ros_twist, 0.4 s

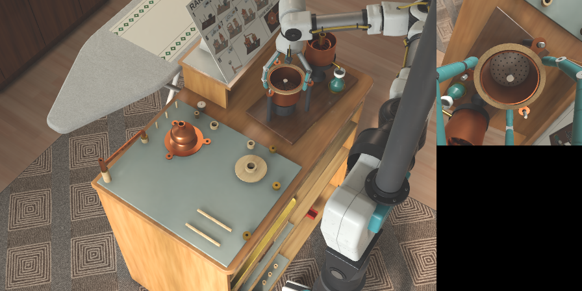R 477 -470 166, 1 1 -100, 100 0 1, 128, tips 0 -69 199, 61 36 200, -62 37 200. Base. Camera -146 678 1615, 37 -45 -81, -81 -58 -4

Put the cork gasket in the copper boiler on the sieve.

twist: {linear: {x: 0.000, y: 0.000, z: 0.000}, angular: {x: 0.00, y: 0.00, z: 0.00}}
gripper: {position: 0.136}
thumb: {thumb_x: 0.000, thumb_y: -0.015, thumb_z: 0.000}
index: {index_x: 0.012, index_y: 0.006, index_z: -0.002}
middle: {middle_x: -0.013, middle_y: 0.007, middle_z: -0.002}
cmd_vel: {linear: {x: 0.000, y: 0.000}, angular: {z: 0.000}}
